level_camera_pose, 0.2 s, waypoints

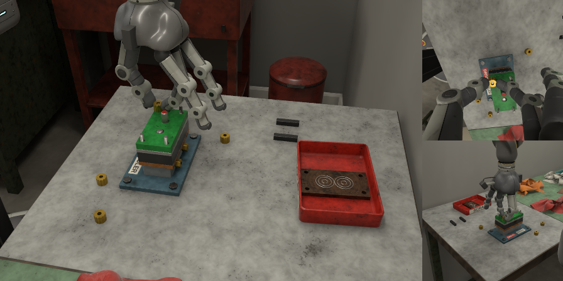R -102 407 661, 0 100 0, 91 0 -41, 12, tips 0 -19 175, 30 101 173, 0 16 177, -30 101 173. Base. Camera 512, -2 60 80, 100 3 0
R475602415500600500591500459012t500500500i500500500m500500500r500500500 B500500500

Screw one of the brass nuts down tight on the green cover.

R475602415500600500580500440000t500501499i500502499m500498499r500503498
